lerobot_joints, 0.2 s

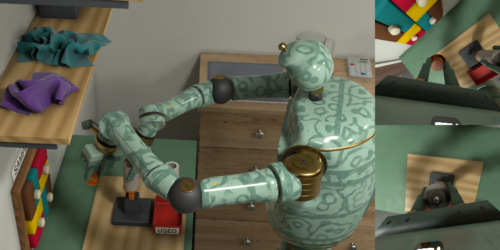R joints 87 -5 -80 57 -141 90 4, 592 91 198, 31 19 -93, 52 -85 0, 47. L joints 93 34 -73 72 -144 107 142, 645 246 295, 35 1 -94, -59 -77 -23, 30. Torso joints 364. Base. Camera 64 1539 1481, 19 -79 -58, -97 -25 3
{"right_j1.pos": 86.7, "right_j2.pos": -5.0, "right_j3.pos": -80.5, "right_j4.pos": 57.1, "right_j5.pos": -140.6, "right_j6.pos": 89.7, "right_j7.pos": 4.2, "right_grip.pos": 42, "left_j1.pos": 93.3, "left_j2.pos": 33.6, "left_j3.pos": -72.6, "left_j4.pos": 72.2, "left_j5.pos": -143.9, "left_j6.pos": 107.0, "left_j7.pos": 142.4, "left_grip.pos": 28, "t1.pos": 363.9, "forward.pos": 0.0, "left.pos": 0.0, "turn_left.pos": 0.0}

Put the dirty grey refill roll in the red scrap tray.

{"right_j1.pos": 86.9, "right_j2.pos": -5.0, "right_j3.pos": -80.5, "right_j4.pos": 57.2, "right_j5.pos": -140.4, "right_j6.pos": 89.9, "right_j7.pos": 4.2, "right_grip.pos": 42, "left_j1.pos": 93.3, "left_j2.pos": 33.6, "left_j3.pos": -72.6, "left_j4.pos": 72.2, "left_j5.pos": -143.9, "left_j6.pos": 107.0, "left_j7.pos": 142.4, "left_grip.pos": 1, "t1.pos": 364.0, "forward.pos": 0.0, "left.pos": 0.0, "turn_left.pos": 0.0}
